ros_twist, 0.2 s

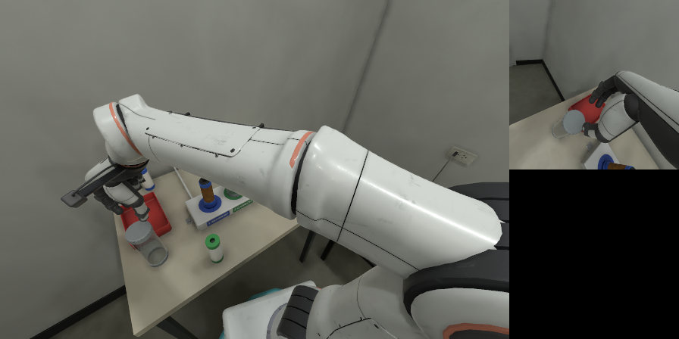R 395 355 200, 0 0 -100, 65 76 0, 52, tips 21 30 176, 34 103 178, 8 104 177, -14 57 93, -30 55 84. Camera 21 134 609, 72 -21 -67, -28 -96 0

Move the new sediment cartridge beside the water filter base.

twist: {linear: {x: 0.093, y: 0.017, z: 0.008}, angular: {x: -0.01, y: 0.00, z: -0.65}}
gripper: {position: 0.055}
thumb: {thumb_x: 0.000, thumb_y: 0.000, thumb_z: 0.000}
index: {index_x: 0.000, index_y: 0.000, index_z: 0.000}
middle: {middle_x: 0.000, middle_y: 0.000, middle_z: 0.000}
ring: {ring_x: 0.000, ring_y: 0.000, ring_z: 0.000}
little: {little_x: 0.000, little_y: 0.000, little_z: 0.000}
